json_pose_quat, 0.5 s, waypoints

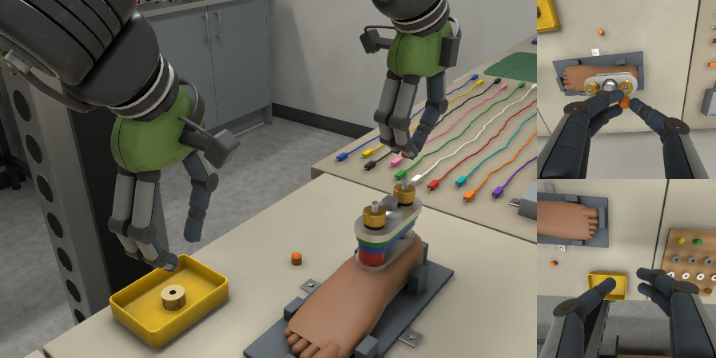R 528 -265 192, 0 0 -100, 15 -99 0, 28, tips 0 -23 146, 12 22 147, -12 23 146. L 614 42 208, 0 -4 -100, 20 98 -4, 7, tips 0 12 145, 12 -12 146, -12 -12 146. Base. Camera 865 -500 464, -60 65 -47, 75 66 -4
{"right": {"position": [0.528, -0.265, 0.192], "rotation": [0.000, 0.997, 0.075, 0.001], "gripper": 0.028, "thumb": [0.000, -0.023, 0.146], "index": [0.012, 0.022, 0.147], "middle": [-0.012, 0.023, 0.146]}, "left": {"position": [0.614, 0.042, 0.208], "rotation": [0.000, -0.100, -0.995, 0.019], "gripper": 0.007, "thumb": [0.000, 0.012, 0.145], "index": [0.012, -0.012, 0.146], "middle": [-0.012, -0.012, 0.146]}, "base": [0.000, 0.000, 0.000]}

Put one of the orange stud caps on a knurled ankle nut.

{"right": {"thumb": [0.000, -0.023, 0.145], "middle": [-0.012, 0.022, 0.147]}, "left": {"position": [0.615, 0.042, 0.177], "gripper": 0.005, "thumb": [0.000, 0.011, 0.145], "index": [0.012, -0.011, 0.146], "middle": [-0.012, -0.011, 0.146]}}
